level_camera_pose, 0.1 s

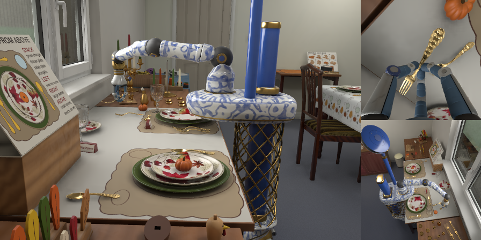R -358 377 1907, 0 100 0, 41 0 -91, 3, tips 0 -13 147, 6 5 146, -6 4 146. Base. Camera 457, 0 25 97, 100 -2 0
R411594727500600500541500409003t500500500i500500500m500500500 B500500500

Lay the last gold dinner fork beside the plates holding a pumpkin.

R410592727500600500541500409000t500510495i492494495m508494495
